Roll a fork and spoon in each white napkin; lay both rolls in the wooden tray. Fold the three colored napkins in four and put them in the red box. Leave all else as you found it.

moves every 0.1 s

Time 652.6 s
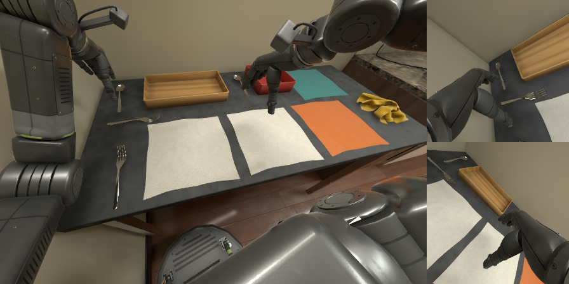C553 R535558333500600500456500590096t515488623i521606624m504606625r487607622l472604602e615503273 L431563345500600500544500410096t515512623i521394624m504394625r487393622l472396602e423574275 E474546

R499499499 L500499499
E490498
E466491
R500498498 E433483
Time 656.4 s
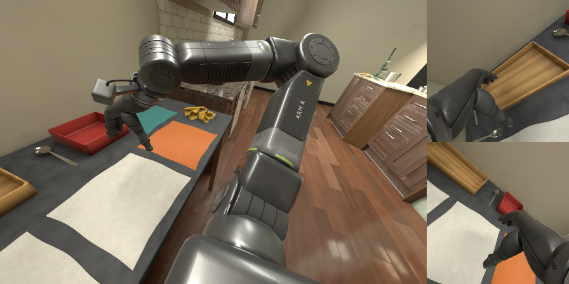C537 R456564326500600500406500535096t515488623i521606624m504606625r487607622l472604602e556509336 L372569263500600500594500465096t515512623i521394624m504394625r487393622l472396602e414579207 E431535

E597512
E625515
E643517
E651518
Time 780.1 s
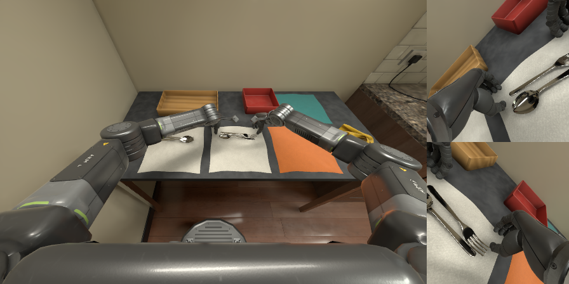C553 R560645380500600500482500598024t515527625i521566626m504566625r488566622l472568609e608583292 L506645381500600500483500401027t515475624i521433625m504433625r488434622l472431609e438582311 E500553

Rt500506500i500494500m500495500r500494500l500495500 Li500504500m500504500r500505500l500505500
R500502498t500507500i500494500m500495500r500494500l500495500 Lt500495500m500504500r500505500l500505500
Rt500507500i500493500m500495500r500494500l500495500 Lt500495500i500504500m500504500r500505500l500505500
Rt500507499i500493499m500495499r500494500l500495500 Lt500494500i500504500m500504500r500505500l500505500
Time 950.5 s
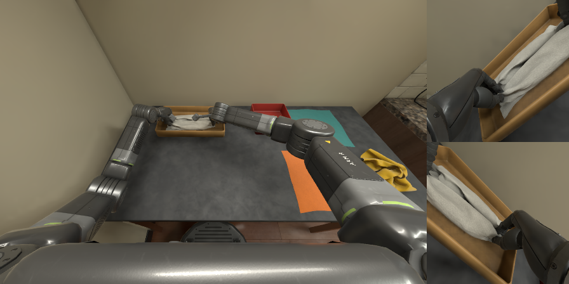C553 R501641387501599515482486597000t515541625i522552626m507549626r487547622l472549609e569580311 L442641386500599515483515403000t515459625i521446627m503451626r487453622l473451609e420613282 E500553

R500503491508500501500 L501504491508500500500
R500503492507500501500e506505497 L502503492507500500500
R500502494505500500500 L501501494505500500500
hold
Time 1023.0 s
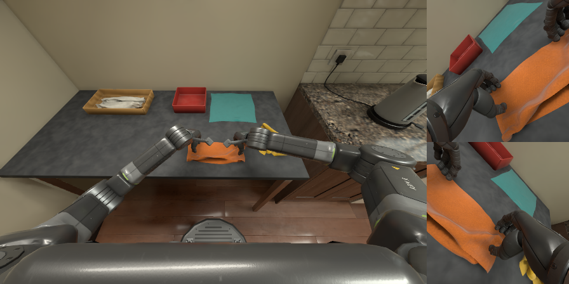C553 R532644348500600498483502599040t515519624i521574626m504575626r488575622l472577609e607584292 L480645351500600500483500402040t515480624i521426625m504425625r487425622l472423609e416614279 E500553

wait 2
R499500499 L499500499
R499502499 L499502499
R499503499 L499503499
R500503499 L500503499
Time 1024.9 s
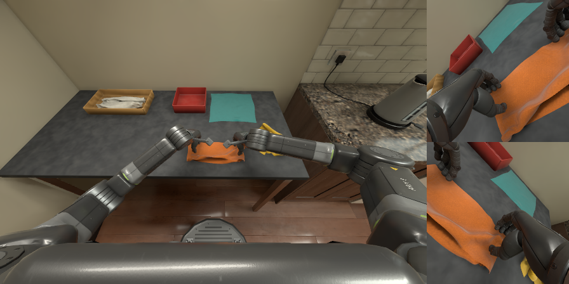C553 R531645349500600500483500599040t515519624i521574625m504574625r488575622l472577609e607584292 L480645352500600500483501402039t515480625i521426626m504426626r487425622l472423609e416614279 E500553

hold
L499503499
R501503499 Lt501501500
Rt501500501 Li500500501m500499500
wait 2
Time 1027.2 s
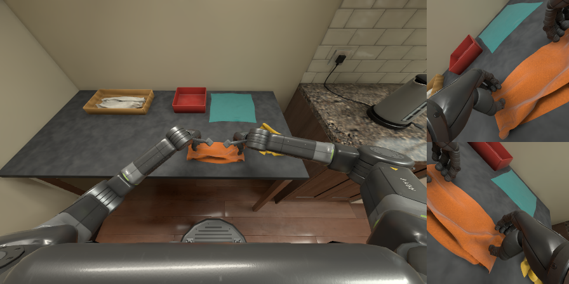C553 R531645349500600499483501599040t515519624i521574625m504574625r488575622l472577609e607584292 L481645352500600501483501402026t516470623i521430624m504429624r487433622l472430609e416614279 E500553

Rt500500501 Lr500502500l500502500
Lt500503501
L499503498l500502500
Ri500501500 Lm500501500r500501500
hold
Rt499500500
Ri499501501 Lr500501500
R501504498501500500500m501501501
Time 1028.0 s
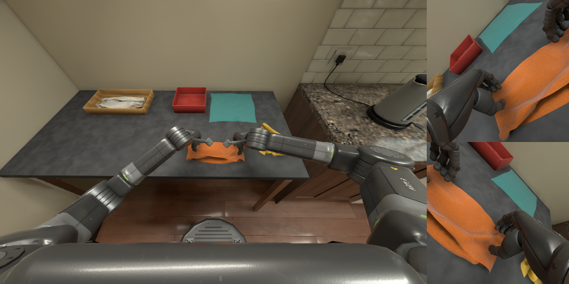C553 R531645349500600499483501599039t515520625i521574625m504574625r488575622l472577609e607584292 L481645352500600501483501402027t515472624i521430625m504430625r487435622l472433609e416614279 E500553

L499504499
Rt500499500i500501500 Lt500502501
R501504499m500501500
hold
Rm499501500 Li500501500m500501501l500501500
hold
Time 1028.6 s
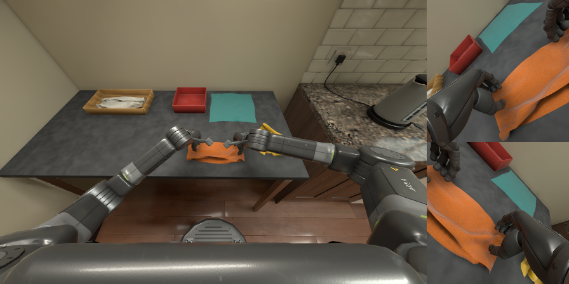C553 R531645349499600500483500599040t515520624i521574626m504575625r488575622l472577609e607584292 L480645352500600501483501402027t516472624i521431625m504431625r487436622l472434609e416614279 E500553

Lt499501500r500501500
Li500501500m500501500l501501500
Ri500500499
Lm500501500
Rt499498500
hold
hold
Ri500500501
hold
Rm500500501
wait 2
R501504498499500499500t500504500i500494500m500495500r500495500l500494500 Lt500493498i500505499m500503499
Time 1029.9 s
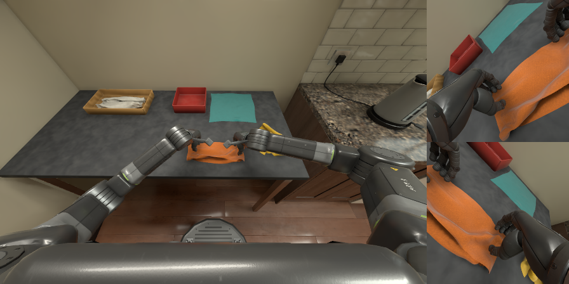C553 R531645349500600500483500599040t515519624i521574626m504574626r488574622l472577609e607584292 L481645352500600501483501402026t516472624i521431625m504431625r487436622l473435609e416614279 E500553

Rm500494500 Lt501481494i500511497m500506498
Rt500505500i500494500m500494500r500495500l500494500 Lt503471489i499516495m501509497
Rt500504500i500494500m500495500r500495500l500495500 Lt503474489i499515495m501508498r500501500l500501500
Rt500504500i500494500m500495500r500495500l500495500 Lm500506499r500502500l500502500
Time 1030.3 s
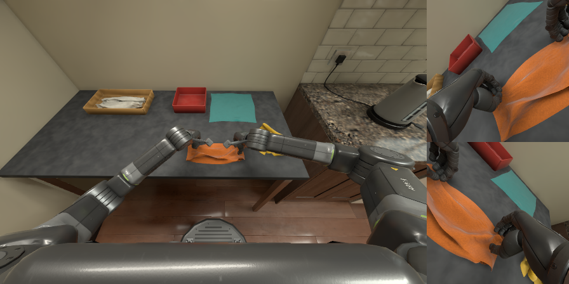C553 R531645349500600499483501599028t515523624i521566626m504566625r488567622l472568609e607584292 L480646352500600500483501402000t516453618i520440623m505439623r487437622l473435609e416614279 E500553

Rt500505500i500493500m500495500r500495500l500495500 L500503499i500512496m500505499r500503500l500503500
Rt500505500i500493500m500495500r500495500l501495500 Lt502485493i500514496m500505499r500503500l500503500
R500504499t500505500i500493500m500495500r500495500l501495500 Lt502485493m500505499r500503500l500503500
Rt500506500i500493500m500495500r500495500l500495500 Lt502484492i499515495m500506498r500503500l500503500
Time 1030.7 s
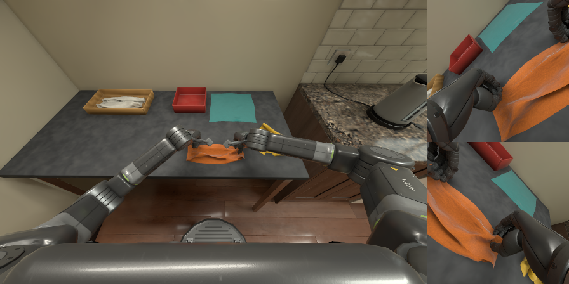C553 R531645349500600499483501599018t515527625i521559626m504560626r488562622l473563609e607584292 L480645352500600501483501402000t516452618i521440624m504442623r487440622l473439609e416614279 E500553

Rt500506500i500493500m500494500r500495500l500495500 Lt502483491i499516494m500506498r500503500l500503500
Rt500506500i500493500m500494500r500495500l500495500 Lm500506498r500503500
R501504499t500506500i500493499m500494500r500495500l500495500 Ll500502500
Rt500506500i500494498m500494500r500495500l500495500 Lt503482491i499517494
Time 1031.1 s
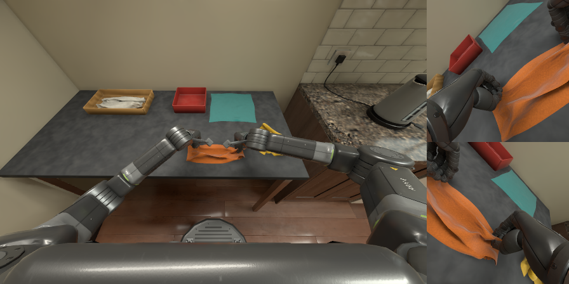C553 R531645349500600499483501599003t515533625i521550626m504552626r488555622l472555609e607584292 L481645352500600501483501402000t516452619i521440624m504444623r487444622l472442609e416614279 E500553

Rt500507500m500494500r500495500l500495500 Lm501505498r500501500
Rt501509498i500495499m500498499r500493500l500494500 Lm501506498l500501500
Rt502523491i499487495m501494496 L499504499t502481490i499518493r500502500l500502500
R501504500t504535483i497480490m501490494 Lm500506498
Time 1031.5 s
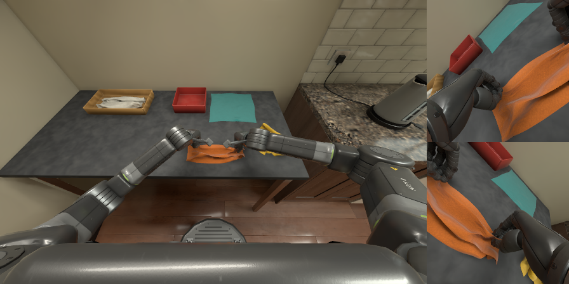C553 R531645349500600499483501599000t515535625i523549625m504551626r487548622l472549609e607584292 L480645352500600501483501402000t517451619i522441625m505445623r487446622l472444609e416614279 E500553

Rt505539481i496479490m501488494 Lt502480490i499519493
Lm500507498r500501500l500501500
hold
L500503499t503482490i497516493m500507497r500502500l500502500
L500503499i497516493
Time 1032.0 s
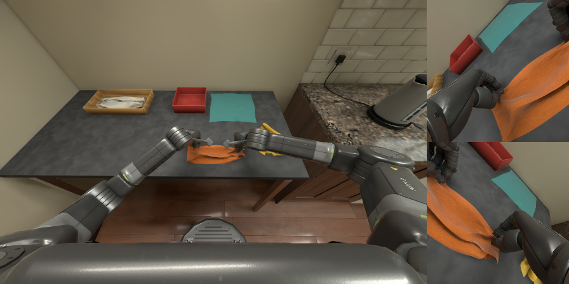C553 R531645349500600499483501599000t515535625i522549625m503551626r487548622l472549609e607584292 L481645352501600501483501402000t515448619i523445624m504446624r487447622l472445609e416614279 E500553

hold
L499504499t504482489r500501500
R501504499 Lt504481489m501507497l500501500
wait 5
L500504499
R501503499
hold
hold
L499498498
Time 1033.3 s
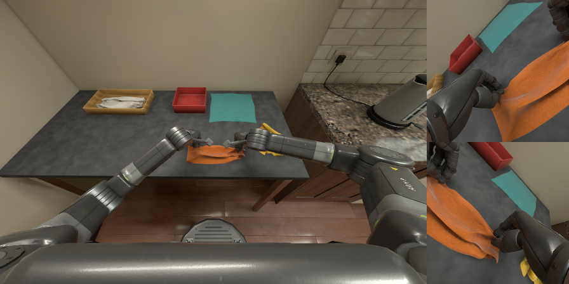C553 R531645349500600499483501599000t515535625i522549625m503551626r487548622l472549609e607584292 L480645352500600501483501401000t515448619i524446624m505446624r487449622l472447609e416614279 E500553

L499496496
L498491496
L498488495
L497484495
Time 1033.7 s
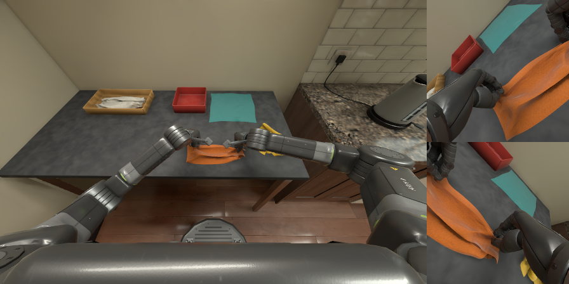C553 R531645348500600499483501599000t515535625i522549625m503551626r487548622l472549609e607584292 L480643350500600500483500402000t515448619i524446624m505446624r487449622l472447609e415614278 E500553

L497485495
L498486496
L499489497
L499493498
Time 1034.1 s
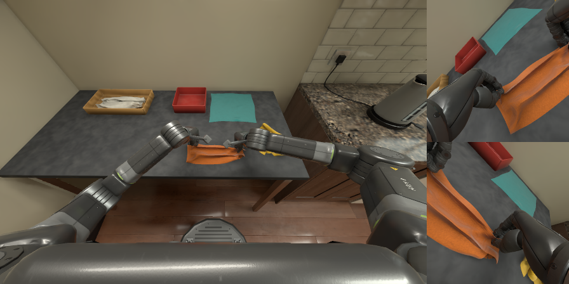C553 R531645349500600499483501599000t515535625i522549625m503551626r487548622l472549609e607584292 L479637349500600500483500402000t515448619i524446624m505446624r487449622l472447609e414613279 E500553

hold
L500499499
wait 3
L500499500
L500499501
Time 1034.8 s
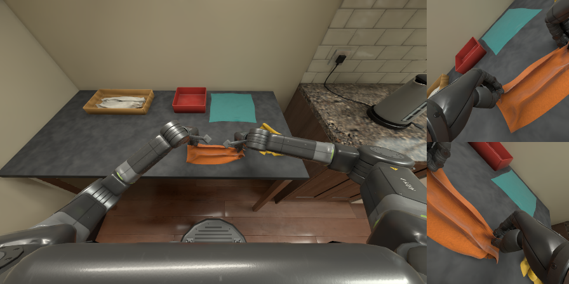C553 R531645349500600499483501599000t515535625i522549625m503551626r487548622l472549609e607584292 L479637348500600500483500402000t515448619i524446624m505446624r487449622l472447609e414613279 E500553

hold
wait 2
Lt504482490m500507497
Lt502494496i497508496m500500499r500494501l499494501
Lt500518503i497490500m500487501r500485501l498485501
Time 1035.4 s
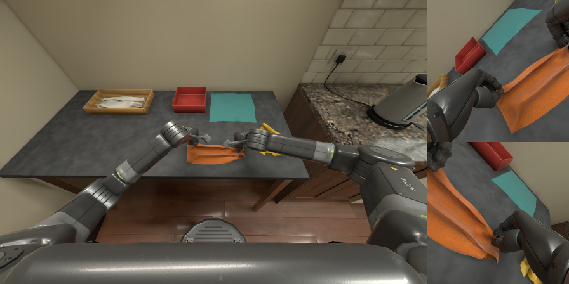C553 R531645349500600499483501599000t515535625i522549625m503551626r487548622l472549609e607584292 L479637349500600500483500402000t515448619i524446624m504446624r487447622l472446610e414613279 E500553

Lt500532505i498480501m500483501r500475500l500477500
Lt500535505i500481501m500480501r500482499l501483500
Lt500522503i500486501m500487501r500488499l501490499
Lt500509500i499494500l501494499
